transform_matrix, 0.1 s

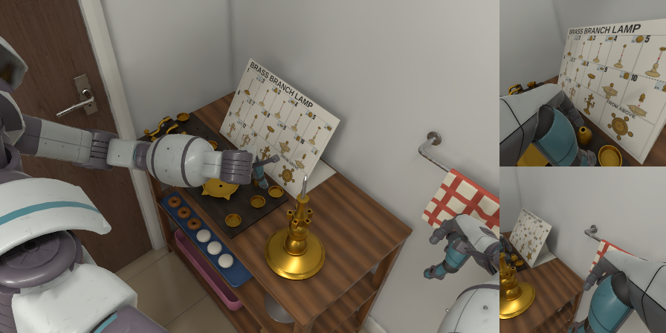R 667 -505 325, -15 32 -94, 90 44 1, 43, tips 21 15 153, 22 101 155, 9 55 93. L 672 40 103, 35 -15 -93, -44 -90 -2, 31, tips 22 -22 153, 22 -94 155, 9 -54 93. Base. Camera 61 -608 1117, 44 51 -74, 76 -65 0
right matrix: -0.418 0.896 -0.150 0.667 0.837 0.445 0.318 -0.505 0.351 0.007 -0.936 0.325; gripper: 0.043; thumb: 0.021 0.015 0.153; index: 0.022 0.101 0.155; middle: 0.009 0.055 0.093
left matrix: 0.828 -0.441 0.347 0.672 -0.417 -0.897 -0.146 0.040 0.376 -0.024 -0.926 0.103; gripper: 0.031; thumb: 0.022 -0.022 0.153; index: 0.022 -0.094 0.155; middle: 0.009 -0.054 0.093
base: 0.000 0.000 0.000

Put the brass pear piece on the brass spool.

right matrix: -0.420 0.895 -0.152 0.667 0.836 0.446 0.318 -0.505 0.352 0.006 -0.936 0.324; gripper: 0.042; thumb: 0.022 0.015 0.153; index: 0.022 0.102 0.155; middle: 0.009 0.055 0.092
left matrix: 0.859 -0.361 0.364 0.680 -0.346 -0.932 -0.108 0.074 0.378 -0.032 -0.925 0.084; gripper: 0.034; thumb: 0.022 -0.020 0.153; index: 0.022 -0.095 0.155
